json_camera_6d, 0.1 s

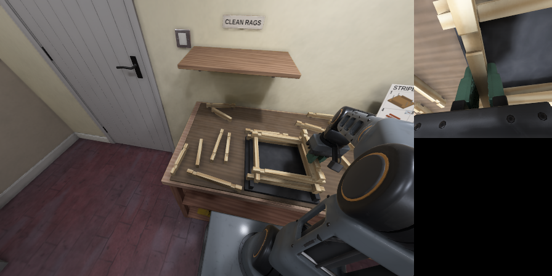R 414 79 536, 0 67 74, -98 -15 14, 16. Base. Camera 1398, 0 -67 -74
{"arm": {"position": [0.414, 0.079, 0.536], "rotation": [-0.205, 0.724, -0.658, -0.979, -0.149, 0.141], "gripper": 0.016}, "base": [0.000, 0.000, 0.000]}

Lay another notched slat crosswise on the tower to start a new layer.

{"arm": {"position": [0.415, 0.089, 0.546], "rotation": [-0.205, 0.724, -0.658, -0.979, -0.149, 0.141], "gripper": 0.000}, "base": [0.000, 0.000, 0.000]}
